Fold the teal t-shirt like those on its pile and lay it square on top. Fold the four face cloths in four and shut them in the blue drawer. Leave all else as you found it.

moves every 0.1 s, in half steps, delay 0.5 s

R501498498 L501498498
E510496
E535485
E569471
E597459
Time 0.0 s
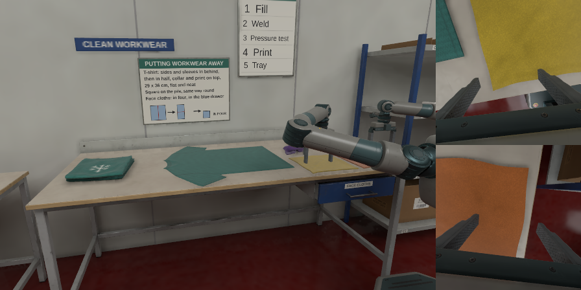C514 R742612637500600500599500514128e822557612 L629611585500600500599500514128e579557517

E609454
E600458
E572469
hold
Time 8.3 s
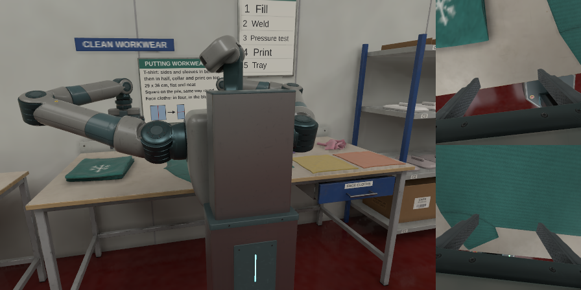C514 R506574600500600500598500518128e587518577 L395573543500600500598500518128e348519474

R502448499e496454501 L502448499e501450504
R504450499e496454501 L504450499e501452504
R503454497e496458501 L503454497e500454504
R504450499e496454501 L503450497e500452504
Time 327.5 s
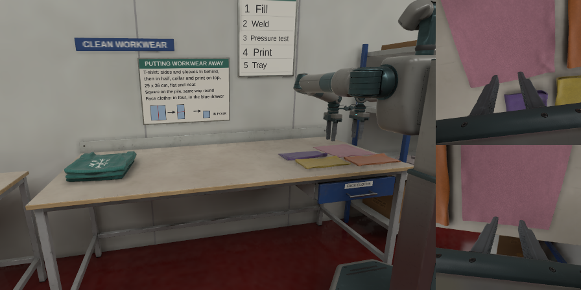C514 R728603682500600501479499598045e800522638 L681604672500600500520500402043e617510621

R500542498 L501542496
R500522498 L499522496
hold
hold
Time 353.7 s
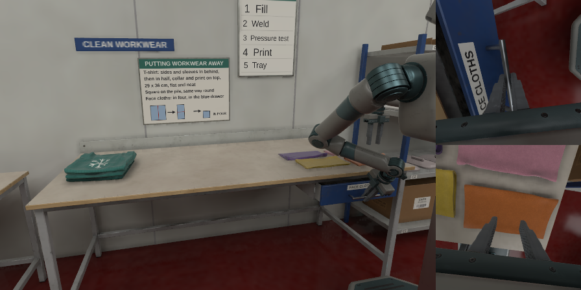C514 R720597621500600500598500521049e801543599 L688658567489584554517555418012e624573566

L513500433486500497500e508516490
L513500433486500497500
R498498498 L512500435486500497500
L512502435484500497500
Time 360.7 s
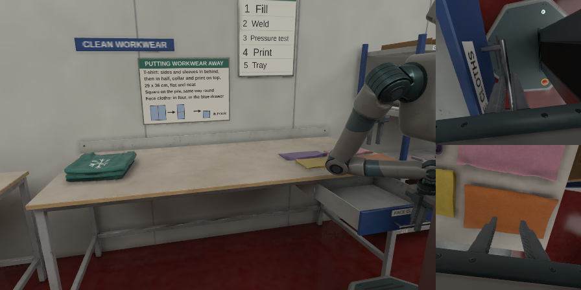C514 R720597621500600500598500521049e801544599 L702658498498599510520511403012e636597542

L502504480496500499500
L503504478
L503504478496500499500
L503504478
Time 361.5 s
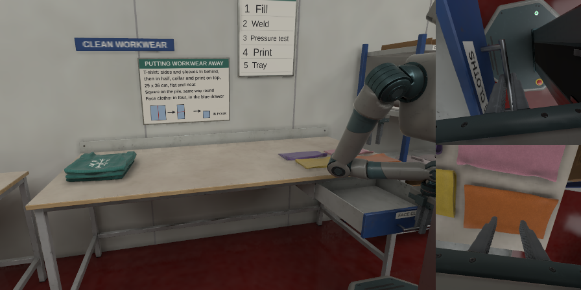C514 R720597621500600500598500521049e801544599 L703658493498600507520508402012e638599539

hold
hold
hold
hold
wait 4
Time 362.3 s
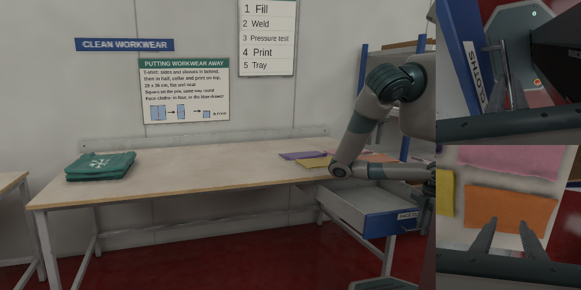C514 R720597621500600500598500521049e801544600 L703658492498600507520507402012e638600538

hold
L499502496498500500500
L499504496498500498510
L499506496498500498507
L499506496498500498512
L498502498
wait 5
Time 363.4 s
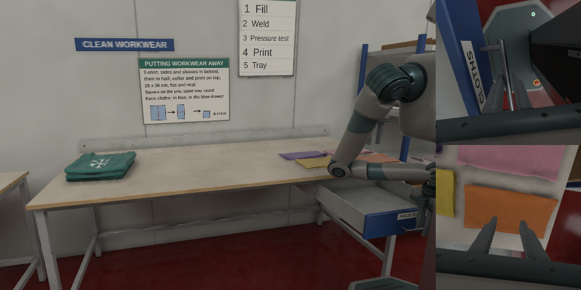C514 R720597621500600500598500521049e801544599 L703659491499600506520506402024e637600538

hold
L500500500
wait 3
L498488498498500500500
L498474498496500499500
L498454498490500500500
L500440498486500499500
L501432496480500498500
L501432496475500494500e477478530
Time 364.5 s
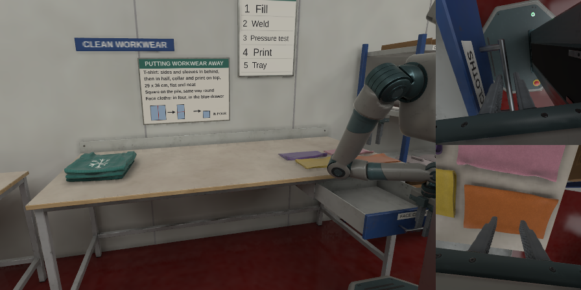C514 R720597621500600500598500521049e801544600 L703659491499600506520506402024e637600538

L499438494469500493500
L499444494463500492500
L499448496461500491500
L498452502461500491500
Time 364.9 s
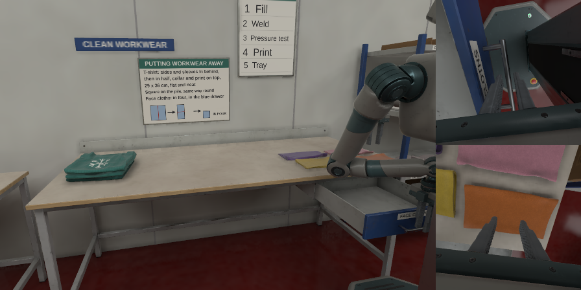C514 R720597621500600500598500521049e801544600 L703651491500600500520500402024e636598541

L499454506461500490500
L497458512461500490500
L495462523469498493500
L490466537479498495500
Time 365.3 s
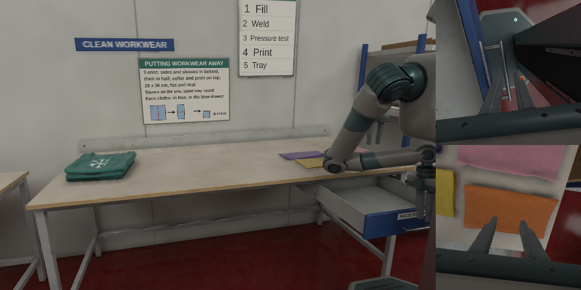C514 R720597621500600500598500521049e801544599 L703641491503598481520481404024e629594546

L483470558488498499500
L477474579494496501503
L472474590500494502500
L469474594503490505505
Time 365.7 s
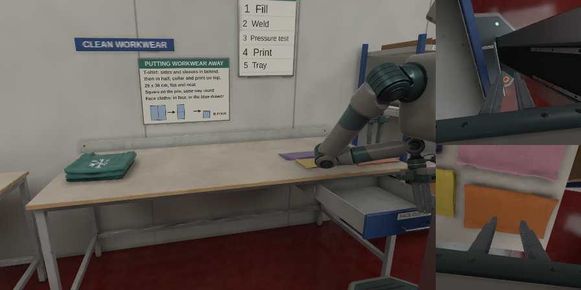C514 R720597621500600500598500521049e801544599 L703634492508591459518458411024e619589550

L466472589507486508500
L463472584512482513503
L460470579514478513500
L459468577515476516500
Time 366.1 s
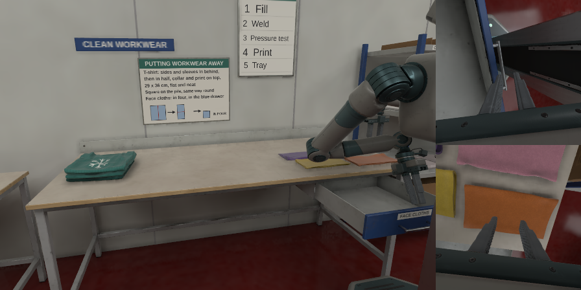C514 R720597621500600500598500521049e801543599 L700629503509588453520452415027e612581555

L457466575515474514500
L460464569515472514504
L461460565515470514500
L464456562515468514500
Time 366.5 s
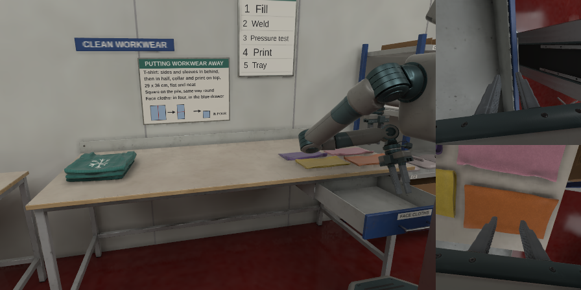C514 R720597621500600500598500521049e801543599 L695624518509590457529456415033e605573560

L465454558515466516500
L463456557517466516503
L463460559517466514500
L462462561515466514500
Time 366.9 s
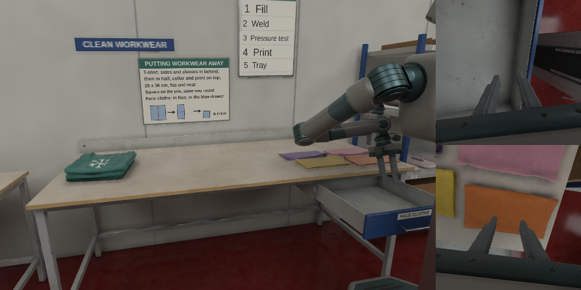C514 R720597621500600500598500521049e801543599 L688618531508594467545467417037e599565563

L459466565512464511500
L459470567510462508503
L456474572509462506500
L453474574507462506500
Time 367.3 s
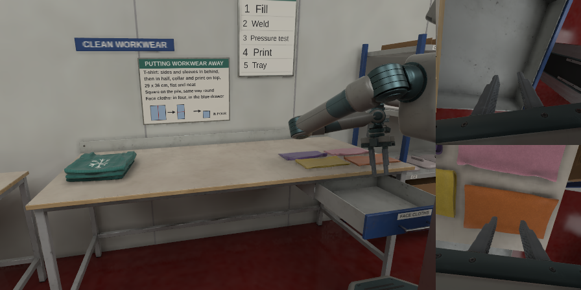C514 R720597621500600500598500521049e801543599 L682611542505597477563479426040e595557566

L451474575507462506500
L450476577507462506503
L450480579507462506500
L452480582509462506500
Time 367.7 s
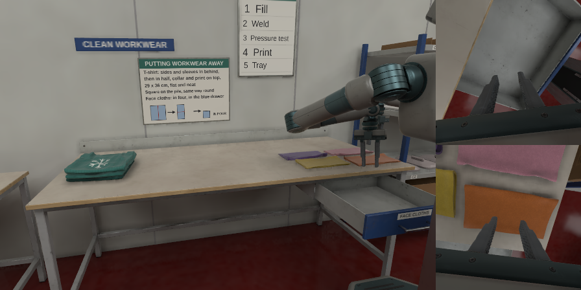C514 R720597621500600500598500521049e801543599 L676605553503599485579488440043e589551566

L452484582509462506500
L452486580509462506500
L452490580507464506500
L454494580507464506503
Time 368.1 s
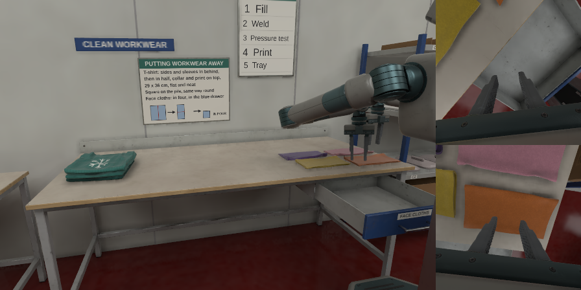C514 R720597621500600500598500521049e801543599 L668602567503599489591493459046e582545563

L455498582505466505500
L457498583505468503500e492484500
L457498583504470501500e494484501
L458498581504472501500
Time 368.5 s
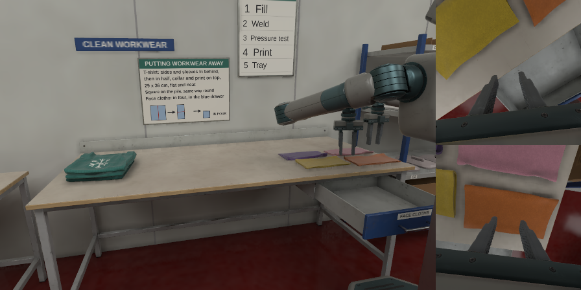C514 R720597621500600500598500521049e801543599 L660599581502600494598497480046e577541561

L461498575504474501500
L467498567506476501500
L474498552504480501500
L481498539504486501500
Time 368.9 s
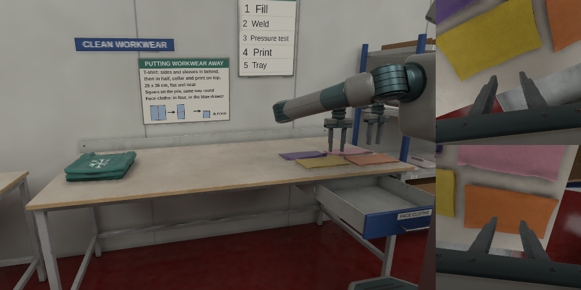C514 R720597621500600500598500521049e801544599 L653599595500600497600500500049e576539561

L489498522502492502500
hold
hold
hold
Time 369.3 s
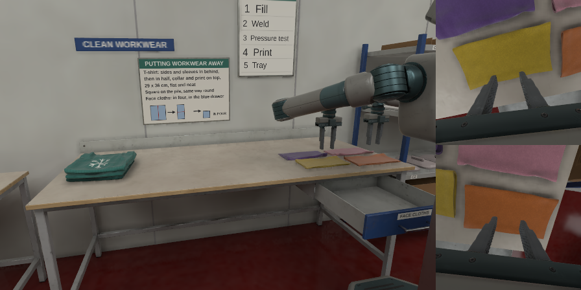C514 R720597621500600500598500521049e801543599 L646599608500600498599500515049e576537562

hold
hold
hold
hold
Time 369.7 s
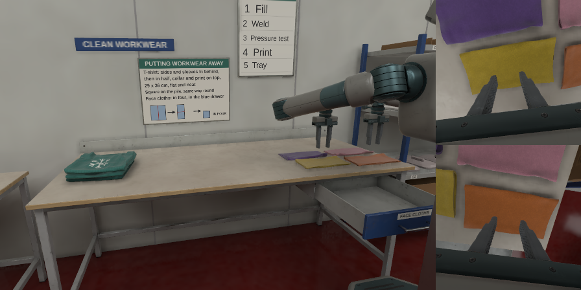C514 R720597621500600500598500521049e801543599 L645599612500600499598500520049e577537562

hold
R500506498
R500516498
R501536496
R501554496
R501566496498500498500
R501570496
R498570498
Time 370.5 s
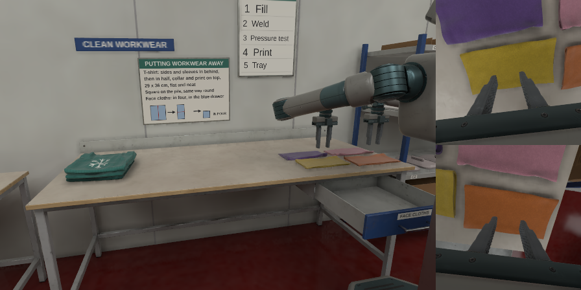C514 R720598621500600500598500521049e802544599 L645599612500600499598501520049e577537562

R501568496 L500498498
R500554498
R501538496
R498518500
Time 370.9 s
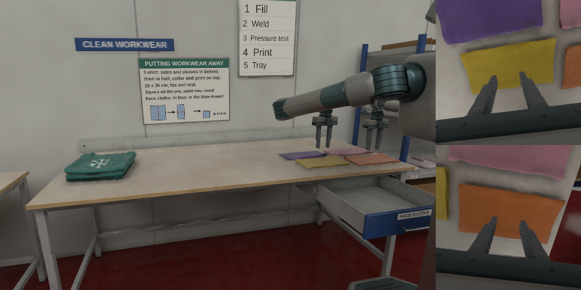C514 R720609620501600499598500521049e801549597 L645599612499600499598501520049e577537562

R498508498
hold
hold
hold
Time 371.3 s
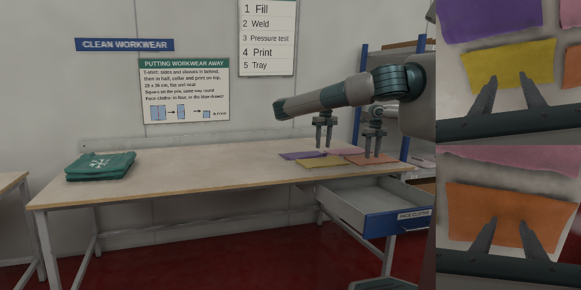C514 R720619620501600499598499521049e801554595 L645599612499600499598501520049e577537562

hold
hold
R502498498
hold
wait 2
